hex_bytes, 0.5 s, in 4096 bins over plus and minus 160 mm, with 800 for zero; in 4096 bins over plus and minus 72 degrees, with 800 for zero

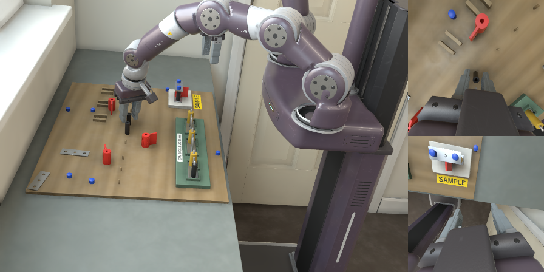R 86 614 1557, 0 100 -1, -38 1 92, 68. L -156 719 1267, -11 98 18, 84 -1 55, 29. Base. Camera 759, 5 52 85, 99 -11 0

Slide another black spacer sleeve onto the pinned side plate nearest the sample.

8008008008008008004747FF807812800800800FED800800800
